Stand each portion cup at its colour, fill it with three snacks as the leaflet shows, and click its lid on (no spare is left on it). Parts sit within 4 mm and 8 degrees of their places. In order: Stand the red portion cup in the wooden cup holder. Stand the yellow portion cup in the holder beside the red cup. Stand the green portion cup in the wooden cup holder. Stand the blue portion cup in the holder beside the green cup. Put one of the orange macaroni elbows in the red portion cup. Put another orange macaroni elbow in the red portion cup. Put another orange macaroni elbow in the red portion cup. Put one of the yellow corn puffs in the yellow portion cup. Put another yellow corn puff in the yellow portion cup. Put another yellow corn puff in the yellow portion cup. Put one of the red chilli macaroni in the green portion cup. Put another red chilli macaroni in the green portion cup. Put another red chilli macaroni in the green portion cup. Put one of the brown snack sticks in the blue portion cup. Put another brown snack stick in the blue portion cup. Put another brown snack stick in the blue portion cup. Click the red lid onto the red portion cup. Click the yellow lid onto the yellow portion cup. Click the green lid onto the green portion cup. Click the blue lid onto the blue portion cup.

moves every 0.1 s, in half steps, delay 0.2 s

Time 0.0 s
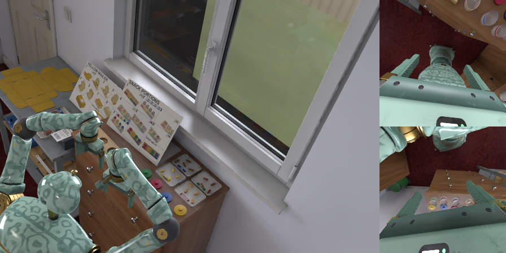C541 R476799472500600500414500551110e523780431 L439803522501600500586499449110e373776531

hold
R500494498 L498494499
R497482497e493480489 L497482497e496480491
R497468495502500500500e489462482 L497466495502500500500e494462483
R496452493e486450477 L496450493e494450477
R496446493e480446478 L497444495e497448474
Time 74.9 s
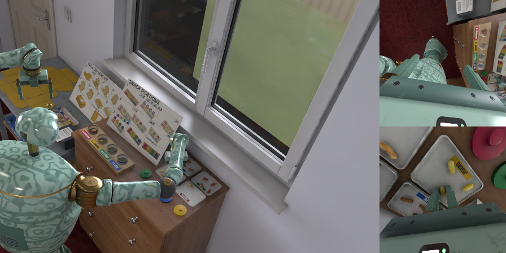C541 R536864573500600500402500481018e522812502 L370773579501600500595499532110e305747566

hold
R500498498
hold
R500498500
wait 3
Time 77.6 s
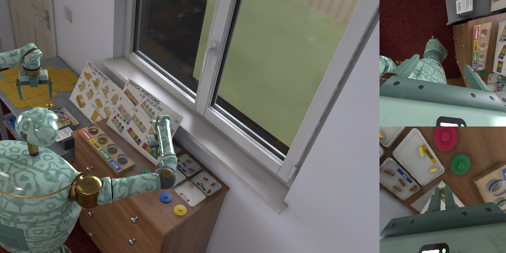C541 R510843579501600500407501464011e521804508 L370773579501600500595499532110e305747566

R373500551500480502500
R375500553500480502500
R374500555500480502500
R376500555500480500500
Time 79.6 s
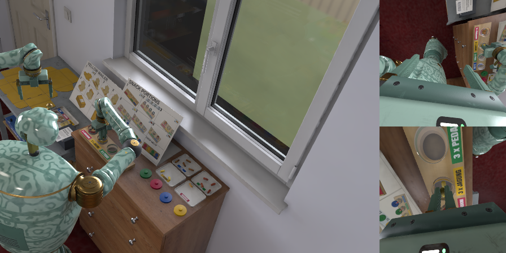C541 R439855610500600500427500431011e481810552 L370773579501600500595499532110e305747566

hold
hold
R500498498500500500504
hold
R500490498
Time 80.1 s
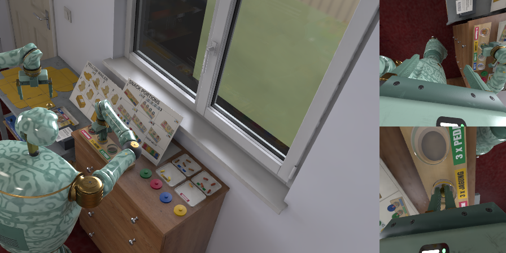C541 R439857610500600500427500431011e481813552 L370773579501600500595499532110e305747566

R495474497
R499454494500502500500
R508438492500506500500
R538442480500510500500
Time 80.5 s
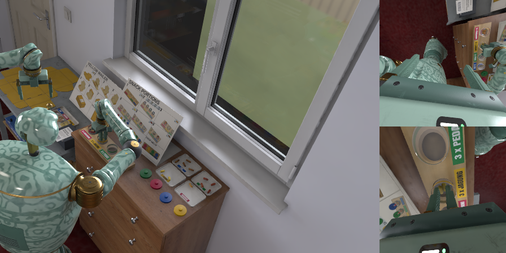C541 R439855609500600500427500431015e481811552 L370773579501600500595499532110e305747566

R578458457500514500500
R607478443500518500500
R616490437500520500500
R614498438498518500500
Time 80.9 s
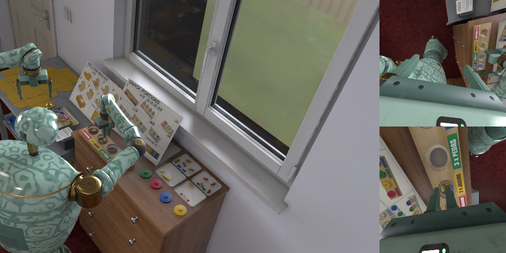C541 R450843603500600501422500438015e494805545 L369773579501600500595499532110e305747566

R616500437498518499500
R614500438498518499500
R616500437498520500500
R618500437498520500500
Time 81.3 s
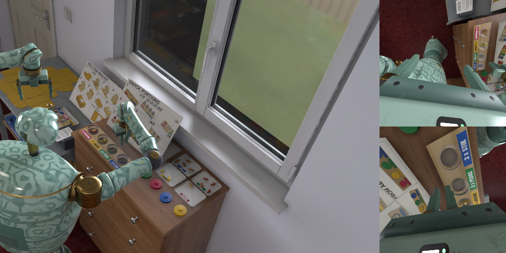C541 R471843592500600501415500448015e507805532 L370773579501600500595499532110e305747566

R614500438498518499500
R614502438498520499500
R614502438500520498500
R616506437500518498500
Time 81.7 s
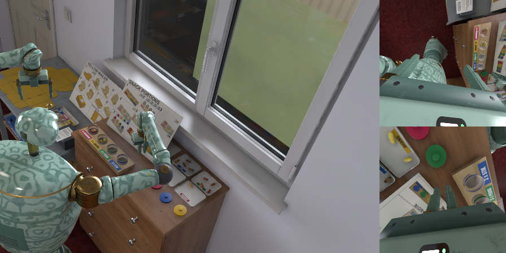C541 R495842579500600500408500460015e519805513 L370773579501600500595499532110e305747566

R615512440500518500500
R598522448498516500500
R576536458500512498500
R547534473500506498500
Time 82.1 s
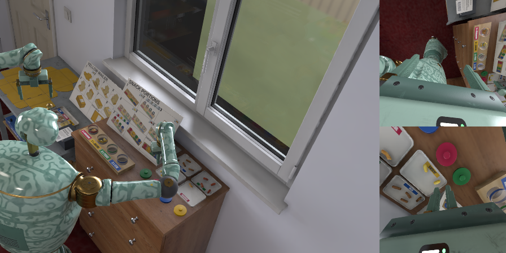C541 R520844566499600500404500473015e524805496 L370773579501600500595499532110e305747566

R520516489
hold
R498500500
hold
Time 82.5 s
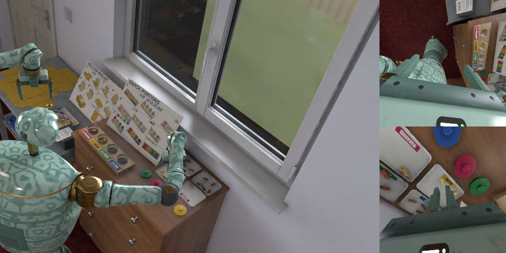C541 R531850560500600500402500479015e525807490 L370773579501600500595499532110e305747566

R500512498500502500503
R499536496
R499552494
R499552496
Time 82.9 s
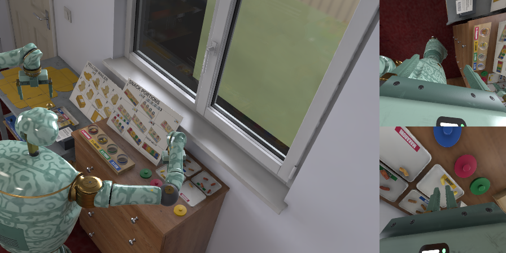C541 R531852560500600500402500479018e525808489 L370773579501600500595499532110e305747566

R500542498
R498530499
R500516498
hold
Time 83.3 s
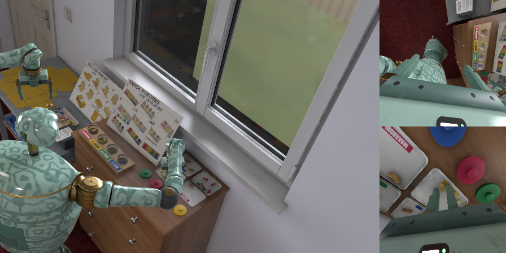C541 R531862560500600500402500479018e525811488 L370773579501600500595499532110e305747566

hold
hold
R498498500500500500491
hold
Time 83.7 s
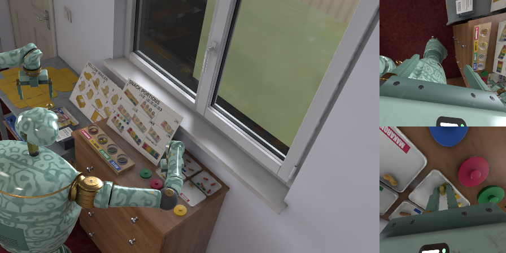C541 R531864560500600500402500479018e525812488 L370773579501600500595499532110e305747566

hold
hold
R500478500
R500440500500498500500
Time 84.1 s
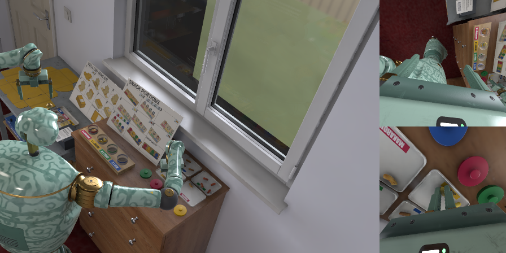C541 R531864560500600500402500479011e525812488 L370773579501600500595499532110e305747566

R484412508500492500500
R451406525500486500500
R418428544500482500500
R395458556500480500500
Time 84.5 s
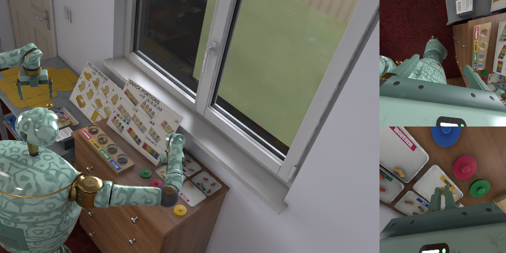C541 R528850561500600500403500476011e525808489 L370773579501600500595499532110e305747566

R384484563500480500500
R380494564500480500500
R378498564500480500500
R378500564500480500500
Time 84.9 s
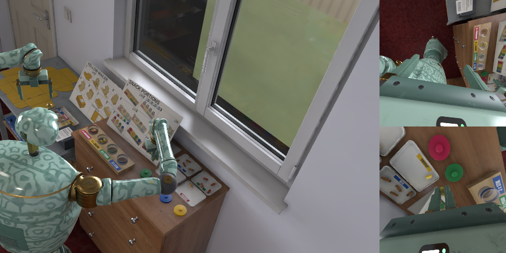C541 R506843573500600500407500462011e523806503 L370773579501600500595499532110e305747566

R382500563500482502500
R380500564500482502500
R380500564500480502500
R380500562500480502500
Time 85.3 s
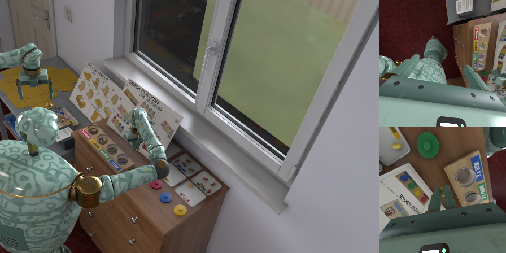C541 R481842587500600500414500450011e514806522 L370773579501600500595499532110e305747566

R378500564502480501500
R380502564502480500500
R391506559502484500500
R407510549502488501500
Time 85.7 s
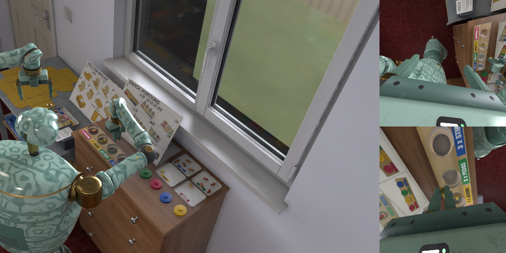C541 R455843600500600499422500437011e498805541 L370773579501600500595499532110e305747566

R437508535
R473504515
hold
hold
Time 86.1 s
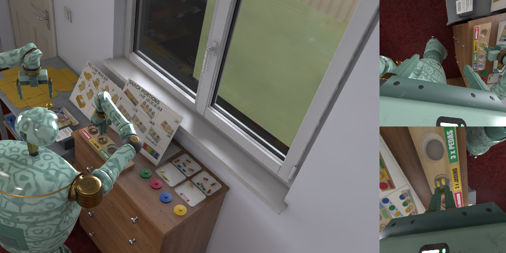C541 R438844609500600499427500432011e481804553 L369773579501600500595499532110e305747566

hold
hold
R500526498
R499554496
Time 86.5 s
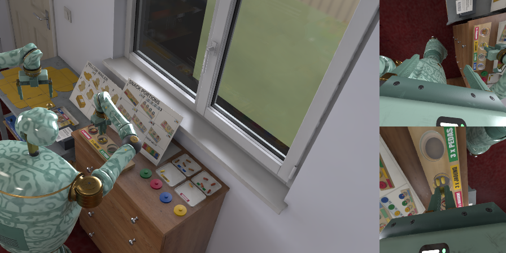C541 R438844609500600500427500432011e480804553 L369773579501600500595499532110e305747566

R497562497
R497552495
R497530497
hold
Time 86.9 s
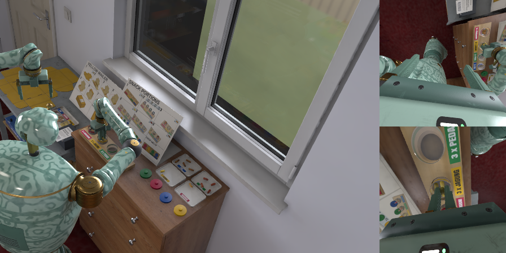C541 R438855609500600500427500432011e481810552 L370773579501600500595499532110e305747566

hold
hold
R500500498500498500504
hold
R502490500
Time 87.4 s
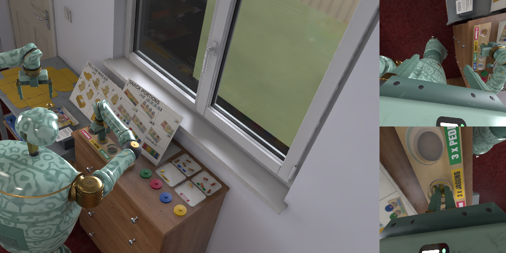C541 R437857609500600500427500432011e481813552 L370773579501600500595499532110e305747566

R503472503
R513452501500504500500
R525436494501512498500
R555440480505520497500
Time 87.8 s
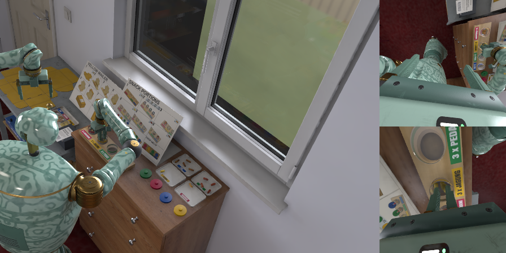C541 R438853609500600500427500431015e481811552 L370773579501600500595499532110e305747566

R591460462507526496500
R619480449509532496500
R631492446509534496500e595514422
R629498446509534496500
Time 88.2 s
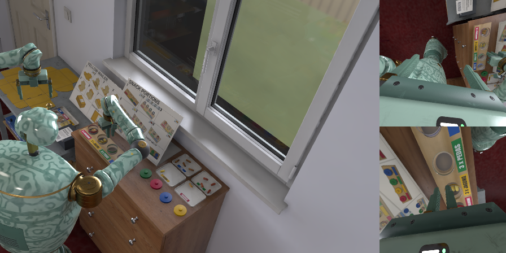C541 R452843604503600504417505444015e490805547 L369773579501600500595499532110e305747566

R627500447509534496500
R629500446509534496500
R628500444510534498500
R629500446510532499500
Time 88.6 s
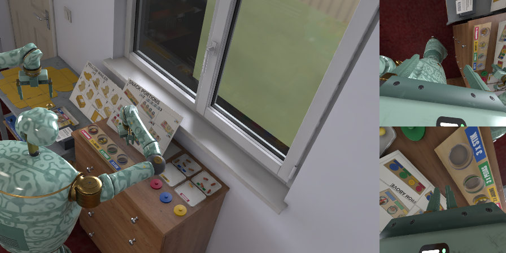C541 R479842593507599511406511467015e509808530 L369773579501600500595499532110e305747566

R629500446512532499500
R629500446512534497500
R625500447512534497500
R627500447512532499500
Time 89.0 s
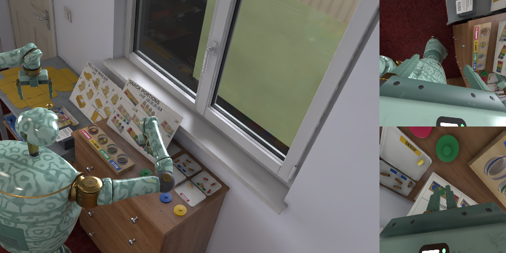C541 R510842580512598518401513495015e522810504 L370773579501600500595499532110e305747566

R627498447515532500500
R628498444515532500500
R626498445515532502500
R625498447515532502500
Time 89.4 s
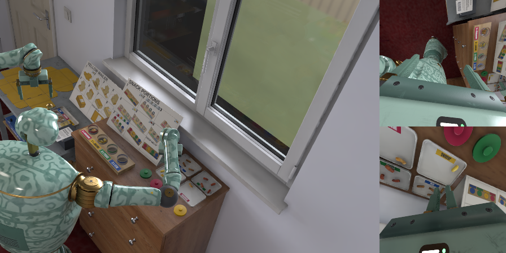C541 R534842570516596524402512516015e525811490 L370773579501600500595499532110e305747566

R627500449515532502500
R626506451515532502500
R627512455515532502500
R615524464513528503500
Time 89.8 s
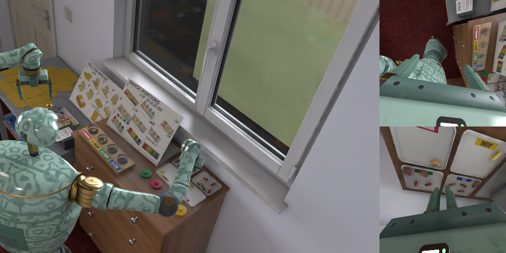C541 R561842559520593530408506540015e525809478 L370773579501600500595499532110e305747566

R591540483511520501500
R555538496506512499500
R523522502
hold
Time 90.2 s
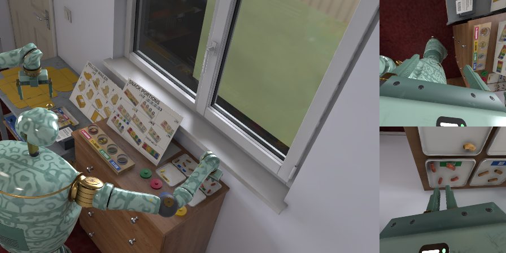C541 R583849553523591534417500556015e525811479 L370773579501600500595499532110e305747566

hold
hold
hold
hold
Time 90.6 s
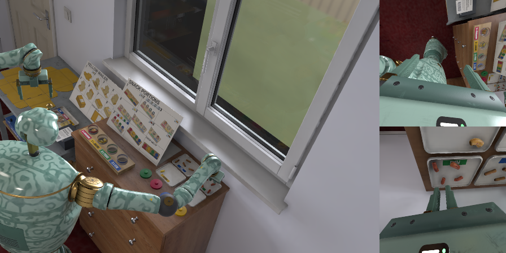C541 R585850553524591534418501557015e525812480 L370773579501600500595499532110e305747566

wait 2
R507522511500500502515
R511542520500502502500
R512552522
R513546517501502498500
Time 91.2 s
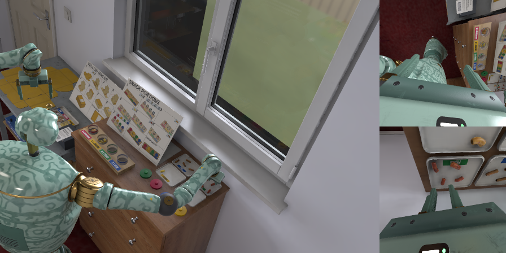C541 R586853555523591534418500557030e525813482 L369773579501600500595499532110e305747566

R509534512
R504520507
R501508504500500500500
R500502500
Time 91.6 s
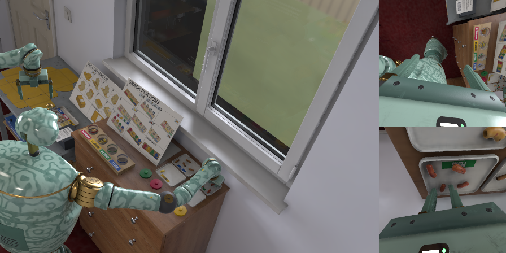C541 R588862558524591535418500558030e525817487 L370773579501600500595499532110e305747566

hold
hold
hold
R500500500500500500479
hold
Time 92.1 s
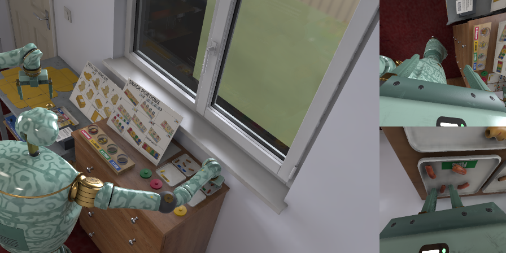C541 R588863559524591535418500558030e524817488 L370773579501600500595499532110e305747566

hold
hold
R497492497
R490462486500500500497
R477428475
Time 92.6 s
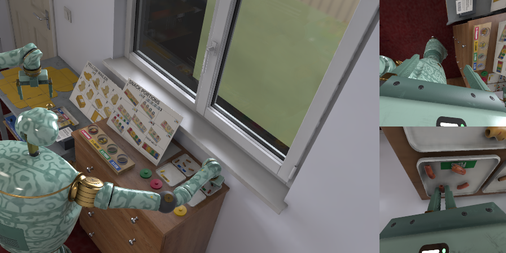C541 R588863559524591535418500558011e524817488 L370773579501600500595499532110e305747566

R448410476
R418412488
R391440509
R373470529498496500500
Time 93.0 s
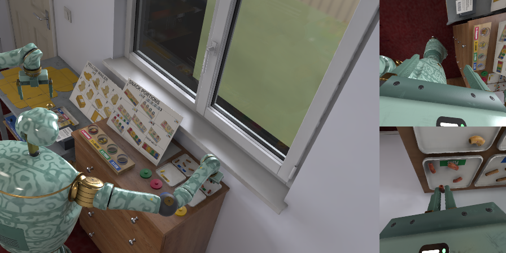C541 R583850555525590535418500558011e525812480 L370773579501600500595499532110e305747566

R366490541492484500500
R364496543483470498500
R365500545479458497500
R363502546476452496500
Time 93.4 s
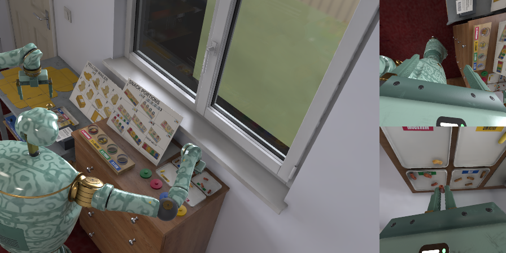C541 R558842559524591533416503554011e525809474 L370773579501600500595499532110e305747566

R365500545477450498500e499506575
R364500543477450498500e495496584
R364500543479450499500
R363500544480448501500
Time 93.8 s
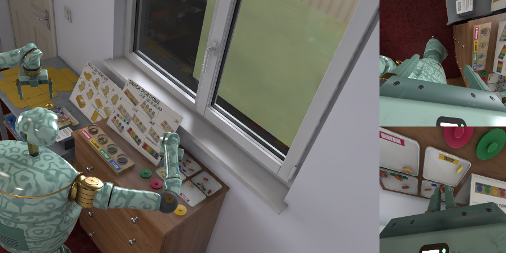C541 R530843569518595525404512524011e525812486 L370773579501600500595499532110e305747566

R363500544480448501500
R366500543480450503500
R366500543483450504500
R366498543483448506500
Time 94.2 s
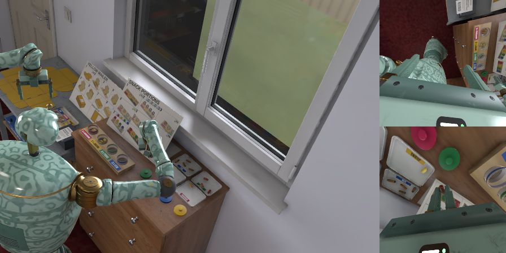C541 R501843578511598515402514485011e522810506 L370773579501600500595499532110e305747566

R366498543485448506500
R370500542487452507500
R383500536489462507500
R408500528493474506500
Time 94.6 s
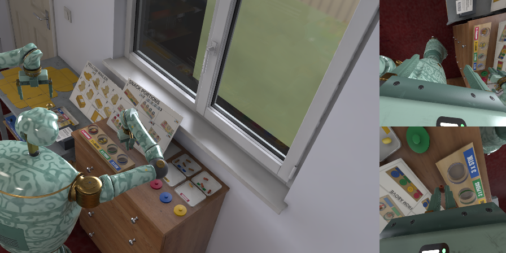C541 R473843587504600505414506449011e511808527 L370773579501600500595499532110e305747566

R448498515497486505500
hold
hold
R502500500
